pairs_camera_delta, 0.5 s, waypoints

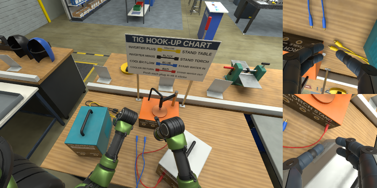R 146 212 749, 35 18 92, 82 -54 -21, 23, tips 0 -21 145, 12 19 147, -12 20 146. L -96 214 842, 17 46 87, -98 1 19, 23, tips 0 20 145, 12 -20 147, -12 -20 146. Base. Camera 978, 0 -67 -74

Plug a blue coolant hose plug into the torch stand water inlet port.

R: position x=+19 y=-4 z=+14 rotation rx=+3.6 ry=-9.5 rz=-34.1 grip=+1 thumb thumb_x=+0 thumb_y=+0 thumb_z=+0 index index_x=+0 index_y=+0 index_z=+0 middle middle_x=+0 middle_y=+0 middle_z=+0 | L: position x=+23 y=+31 z=+38 rotation rx=-1.5 ry=-1.3 rz=+1.8 grip=+1 thumb thumb_x=+0 thumb_y=+0 thumb_z=+0 index index_x=+0 index_y=+0 index_z=+0 middle middle_x=+0 middle_y=+0 middle_z=+0 | base forward=+0 left=+0 turn_left=+0.0
